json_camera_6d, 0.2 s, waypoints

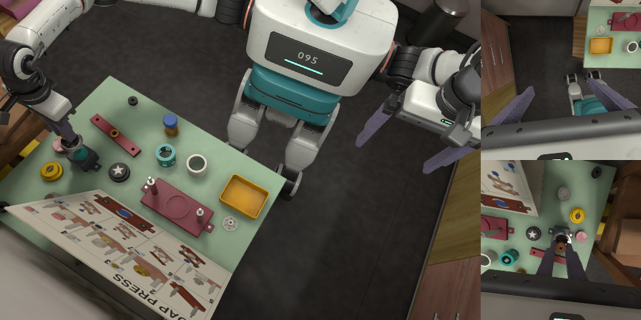R -426 -66 800, -12 41 90, -87 -48 11, 22. L 301 -15 642, -12 41 90, -92 -38 5, 128. Camera 1758, 12 -41 -90
{"right": {"position": [-0.426, -0.066, 0.800], "rotation": [-0.479, 0.774, -0.414, -0.870, -0.481, 0.108], "gripper": 0.022}, "left": {"position": [0.301, -0.015, 0.642], "rotation": [-0.363, 0.829, -0.426, -0.924, -0.378, 0.053], "gripper": 0.128}}

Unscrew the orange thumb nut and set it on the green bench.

{"right": {"position": [-0.426, -0.067, 0.797], "rotation": [-0.027, 0.908, -0.418, -0.993, -0.073, -0.094], "gripper": 0.000}, "left": {"position": [0.302, -0.015, 0.642], "rotation": [-0.363, 0.829, -0.426, -0.924, -0.378, 0.053], "gripper": 0.128}}
